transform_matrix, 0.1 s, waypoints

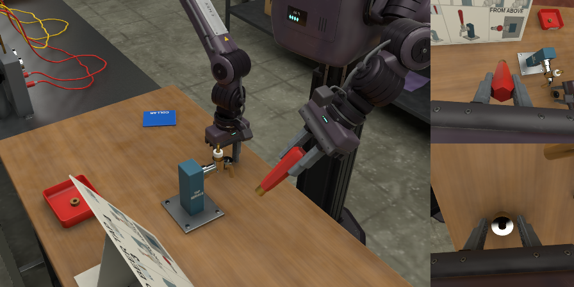R 395 -30 16, 0 0 -100, 98 -20 0, 48. L 537 259 266, 47 -39 -79, -42 -89 19, 30. Base. Camera 1106 616 812, -57 -55 -61, -70 71 0
right matrix: 0.196 0.981 -0.003 0.395 0.981 -0.196 -0.003 -0.030 -0.003 -0.002 -1.000 0.016; gripper: 0.048
left matrix: 0.775 -0.422 0.471 0.537 -0.243 -0.886 -0.395 0.259 0.584 0.191 -0.789 0.266; gripper: 0.030
base: 0.000 0.000 0.000

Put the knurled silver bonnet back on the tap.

right matrix: 0.199 0.980 0.001 0.395 0.980 -0.199 0.001 -0.030 0.001 0.001 -1.000 0.016; gripper: 0.008
left matrix: 0.779 -0.424 0.463 0.537 -0.246 -0.885 -0.396 0.260 0.577 0.194 -0.793 0.266; gripper: 0.000
